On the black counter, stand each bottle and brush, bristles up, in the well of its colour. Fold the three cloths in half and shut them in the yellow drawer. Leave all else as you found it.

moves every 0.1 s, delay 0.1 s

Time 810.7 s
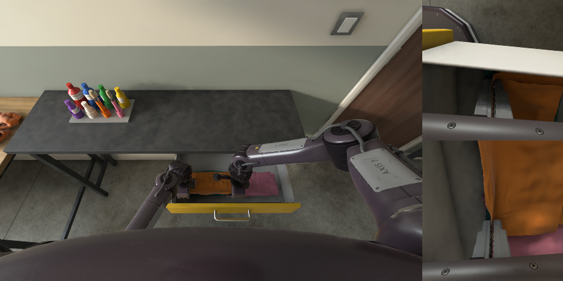C557 R527706314500600493500507600002e576581302 L473705314500600493500507600002e443621238 E500557

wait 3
R500499499500500500512 L500500499500500500512
hold
L500499499
hold
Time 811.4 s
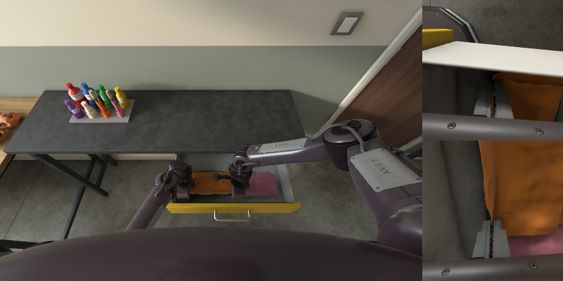C557 R527705314500600493500507600005e576581302 L473706314500600493500507600009e443621238 E500557

hold
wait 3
R500498497498500500500 L500498497498500500500
R500497494495500500500 L500497494496500500500
R499494491492500500500 L500495492494500500500
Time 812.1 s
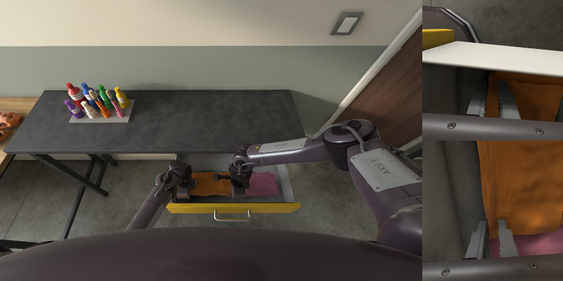C557 R528705314500600493500507600014e576581302 L473705314500600493500507600014e443621238 E500557

R499491490492500500503 L500493490492500500500
R500486495497500500500 L499489494
R500482499502500500505 L500485498500500500504
R500480501505500500500e509486504 L500483500503500500500
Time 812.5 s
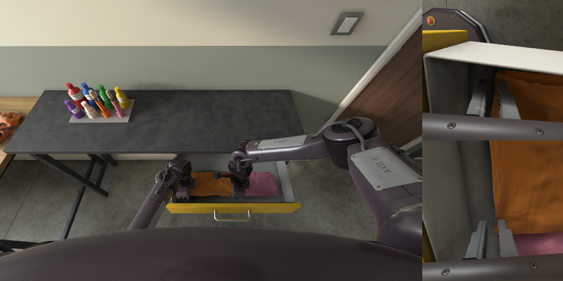C557 R527701311500599483500517599014e576580303 L473702311500599483500517599014e446621238 E500557

R500478501505500500503 L499482501504500500506
R501470500506500500500 L499479504505500500500
R501463499508500500504 L498476506506500500500
R501458496509500500500 L497470506508500500500
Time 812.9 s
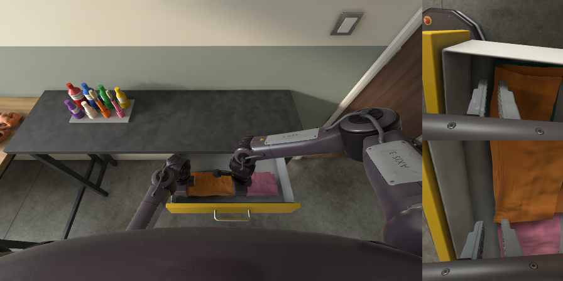C557 R528691311500600491500509600023e583573304 L473694312500599489500511599014e445621235 E500557

R502458493509500499500e517477500 L495464508509500500500
R503466484511500499500e513484498 L493462509509500500500
R503477473513500500500e513493495 L490463510509500500507
R505490463516500500500e508504494 L482467512509500500500
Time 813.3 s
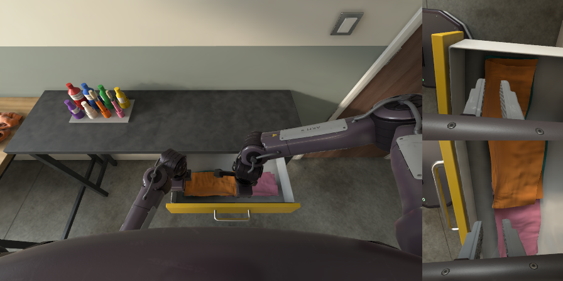C557 R528674308500600506500494600027e591564303 L471679316500600502500498600020e441621230 E500557

R506499457517500500500e501515494 L473470515509500500509
R504506457517500500500e494524495 L465477515509500500500
R503511463516500500500e487526497 L460482515509500500510
R502519474512500500500e478519503 L458484516508500500500
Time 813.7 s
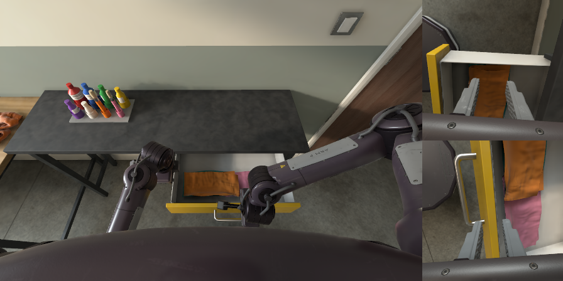C557 R530672291500595530500470595027e592570301 L460667323500599515500485599036e440620226 E500557

R502526485508500500500e470511508 L458485516508500500509
R501530492506500500500e466509510 L458484516508500500500
R500530495504500500500e474512504 L460485515508500501504
R499522496503500500500e499514494 L470488510506500501500
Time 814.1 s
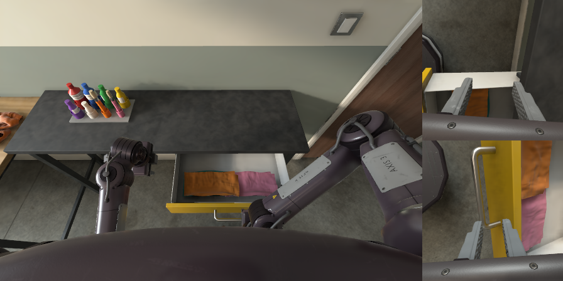C557 R531683283500590544500456590027e580577304 L442660330501596527500473596055e448620227 E500557

R499514496e523516482 L481492506504500500500
R502509498502500500500e528513481 L489494503503500500500
R503504500e515506489 L495497501
R501500500
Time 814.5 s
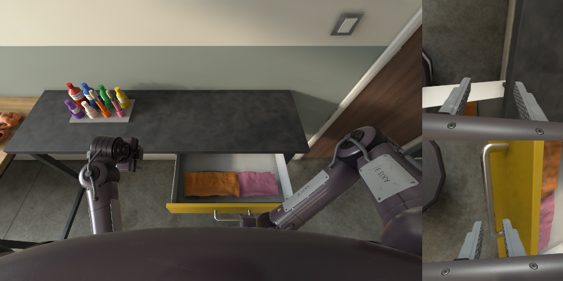C557 R531691282501588547501453588027e585584297 L432656334501594534501466594060e454620230 E500557

hold
hold
L500499499
hold
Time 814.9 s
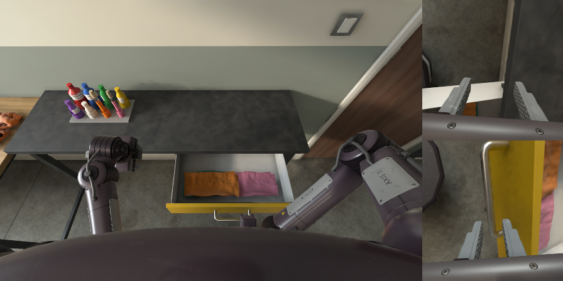C557 R532691282501588547500453588027e586584297 L432656334501594534500466594060e454620230 E500557

R501500498 L501498499
R500500498e505502497 L501498500
Re505502497
L500499499
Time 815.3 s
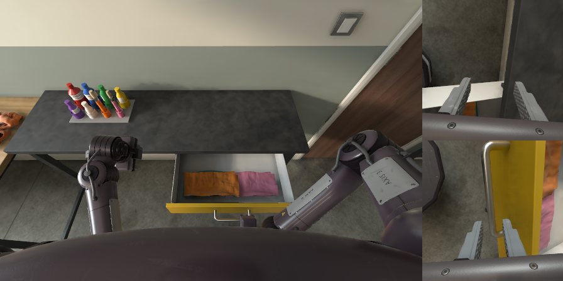C557 R531691282500588547500453588027e586584297 L432656334501594534500466594060e454620230 E500557

hold
hold
R500502500
R500505502
R500509503
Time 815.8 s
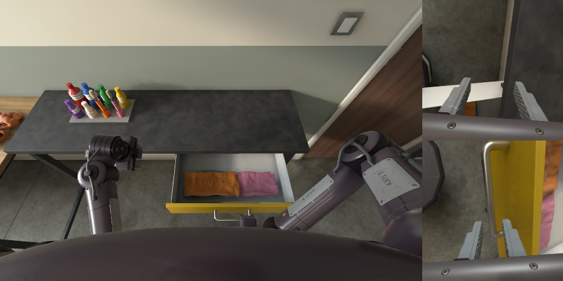C557 R531691282500588547500453588027e586585296 L432655334501594534500466594060e454620230 E500557

R500512505
R500513506
R500513506
R500511504
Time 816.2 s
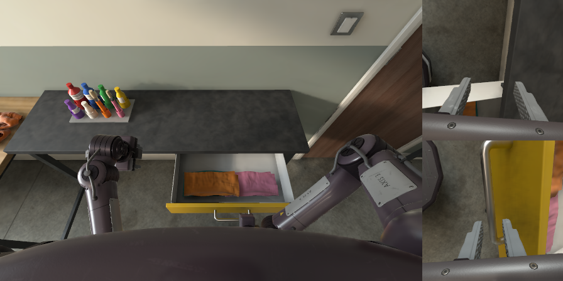C557 R531696285500588547500453588027e585587296 L432656334501594534500466594060e454620230 E500557

R500507502
R500503501
hold
hold
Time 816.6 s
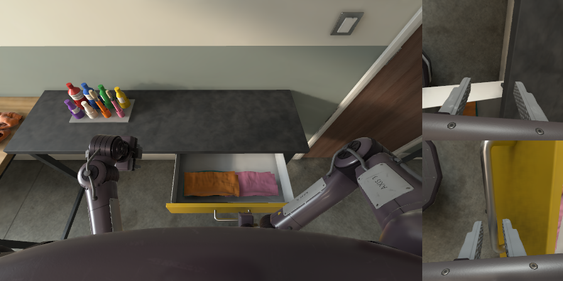C557 R531700286500588547500453588027e585588295 L432656334501594534500466594060e454620230 E500557

R501500499500500500494
hold
hold
R500499500
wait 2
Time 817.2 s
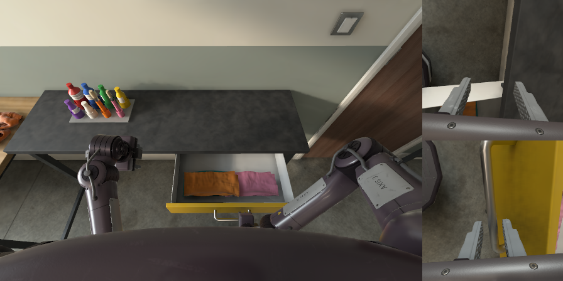C557 R532700286500588547500453588027e585588295 L432656334501594534500466594060e454620230 E500557

hold
R500500499500500500494
hold
R500500499500500500495
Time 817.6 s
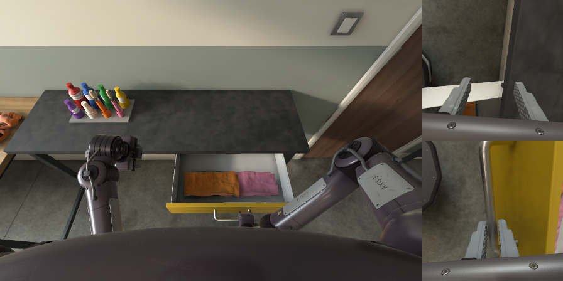C557 R531700286500588547500453588015e585588295 L432656334501594534500466594060e454620230 E500557

hold
R500500498500500500496
hold
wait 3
R500500503
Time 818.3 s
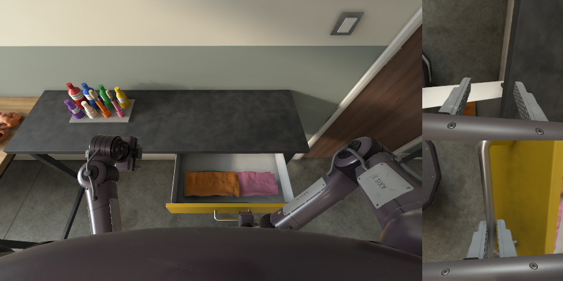C557 R531700286500588547500453588012e585588295 L432656334501594534500466594060e454620230 E500557

R500500510501500500500
R500500521502501501500
R500500528503501500500
R500500531504501500500
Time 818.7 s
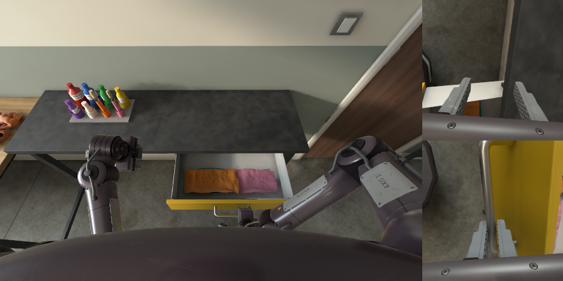C557 R531700292500588548500452588012e586587296 L432655334501594534500466594060e454620231 E500557

R500500531504501500500e506498498
R500500531505501500500e509501494
R500499531506501501500e508504493
R500499531506501501500e506505493
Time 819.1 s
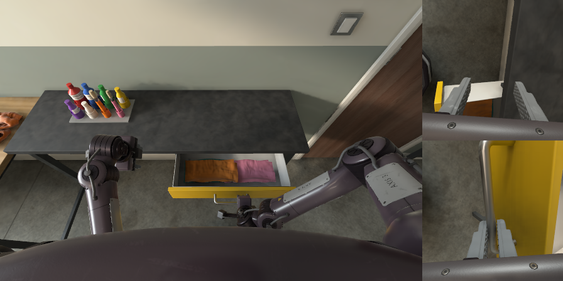C557 R531700305500585553499447585012e588586294 L432656334501594534500466594060e454620231 E500557

R500499532507501500500e505506492
R500499532507501500500e504508491
R500499530507501500500e503508491
R500499530506501500500e500507494
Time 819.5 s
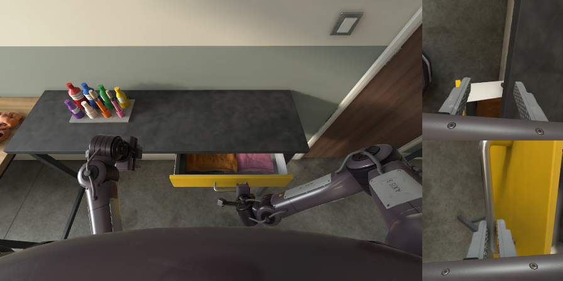C557 R531700319500579561499439579012e590589291 L432656334501594534500466594060e454620231 E500557

R500498529506501500500e496504499
R500498528505501500500
R500499527
R500499526
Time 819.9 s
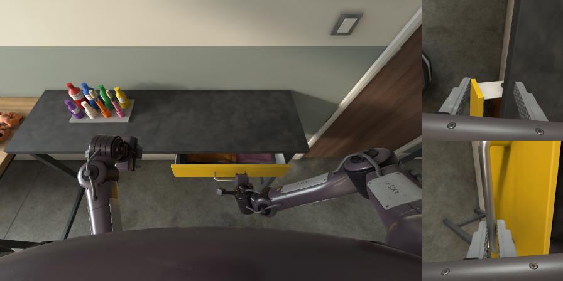C557 R532700331500575566500434575012e590591290 L432656334501594534500466594060e454620230 E500557

R500499524
R500499522
R500499521
R500499516
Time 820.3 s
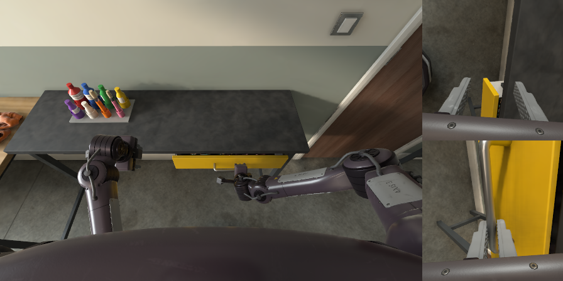C557 R532700342501575566500434575012e589591290 L432656334501594534500466594060e454620230 E500557

R500499511
R500499507
R500499502
R500499496500500501500
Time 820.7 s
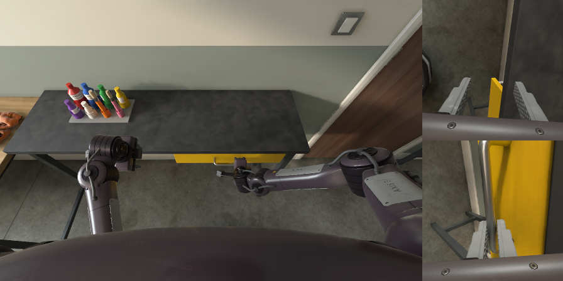C557 R532700347501575567500433575012e587591290 L432656333501594534500466594060e454620229 E500557

R500499498
hold
hold
hold
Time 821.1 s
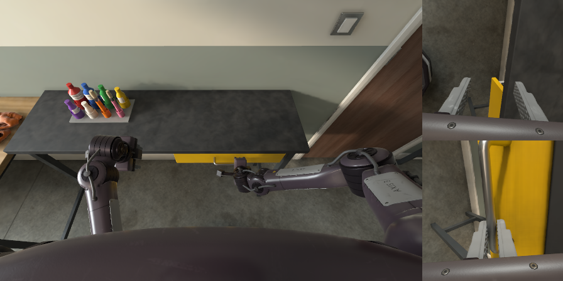C557 R532700349500574567500433574012e587591291 L432656334501594534500466594060e454620230 E500557

R500499500
R501499502
hold
hold
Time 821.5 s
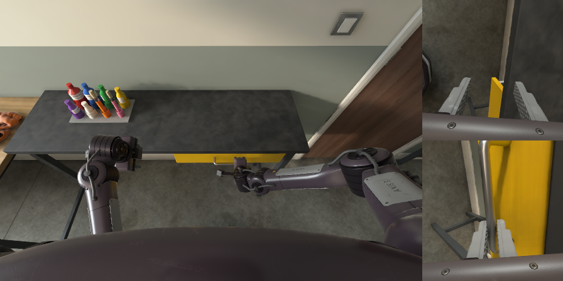C557 R532700349500574567500433574012e587591291 L432656334501594534500466594060e454620230 E500557

hold
R501499500500501500514
R501499498e499498503
Re499498503
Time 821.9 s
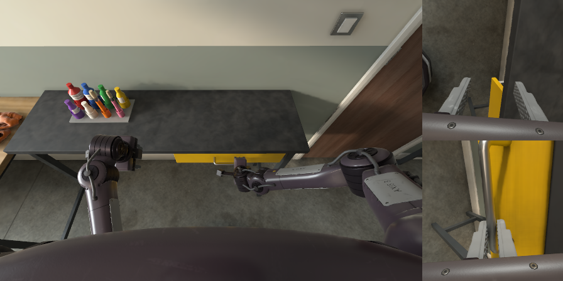C557 R532700349500575567500433575012e587591291 L432656334501594534500466594060e454620230 E500557

hold
hold
hold
hold
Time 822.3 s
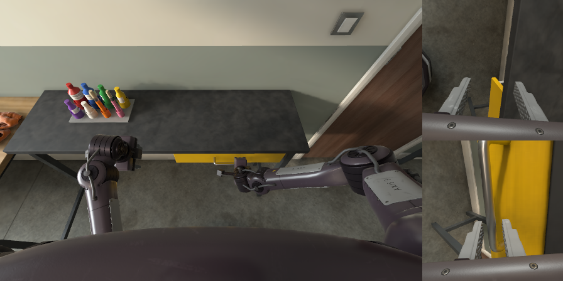C557 R532699348501574567500433574026e587590292 L432655334501594534500466594060e454620230 E500557

hold
R499495496 L500499499500500500505
R499491491500500500503 L500499499500500500513
R500486487 L500498498
R502483485500500500517 L500498498500500500520
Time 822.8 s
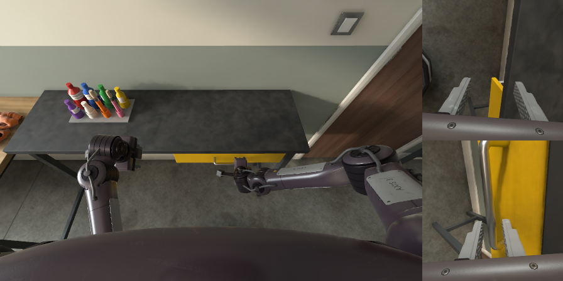C557 R531698347501575567500433575026e589589291 L432655334501594534500466594061e454620230 E500557

R505480483
R509478482498500500521 L500499498501500500508
R513476482497500500500 L500498498
R515474483497500500525 L500498497500500500508
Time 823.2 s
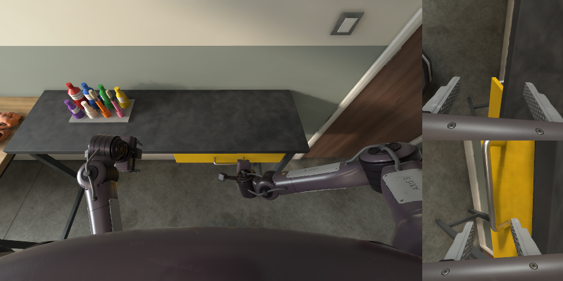C557 R534689339501576565500435576056e596584290 L432655333501594534500466594089e455620230 E500557

R517475482496500500500 L500498498
R516475483496500500525e524481488 L500498498500500500509
R516476482496500500500e523480487
R515476483497500500515 L499499498500500500504
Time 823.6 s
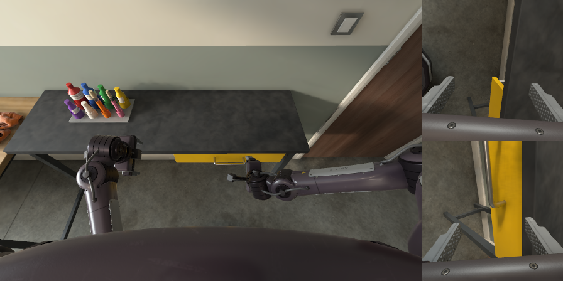C557 R541678332500579561500439579095e608576285 L432654333501594534500466594106e455620230 E500557

R513481487497500500500
R509487490
R504493495
hold
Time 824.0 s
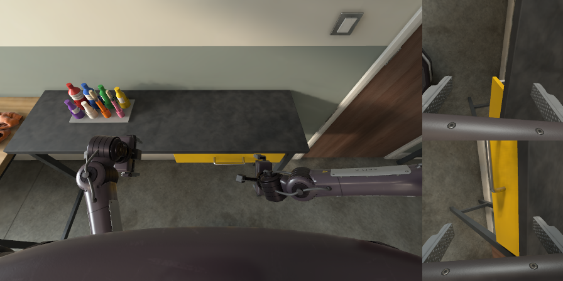C557 R546670327500582558501442582110e615570279 L432654333501594534500466594110e455620230 E500557

hold
L499499499
hold
hold
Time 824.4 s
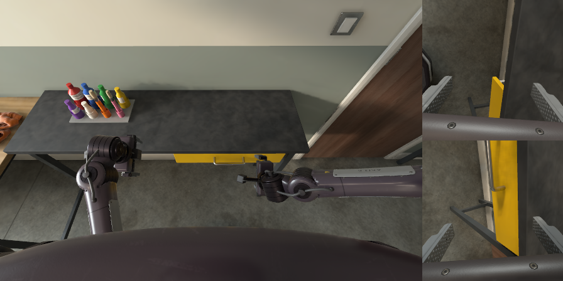C557 R546670326500582558501442582110e616570279 L432654333501594534500466594110e455620229 E500557

hold
L499500499
hold
L499500499
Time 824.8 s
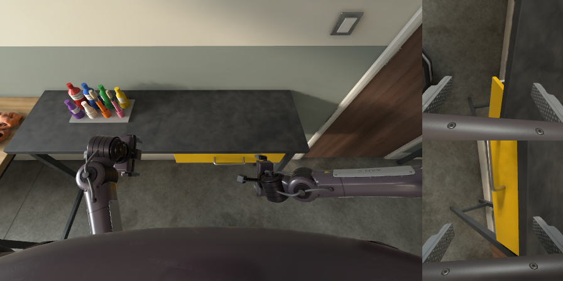C557 R546670326500582558501442582110e616570279 L432654333501594534500466594110e455620230 E500557

hold
hold
hold
hold
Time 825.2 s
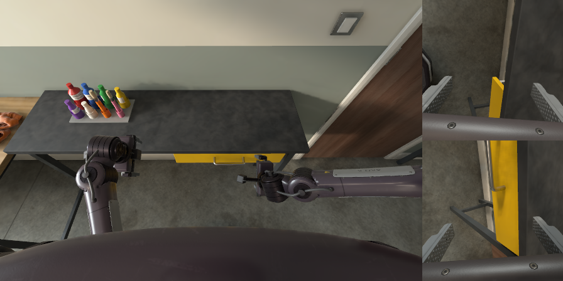C557 R546670326500582558501442582110e616570279 L431654333501594534500466594110e455620230 E500557

done
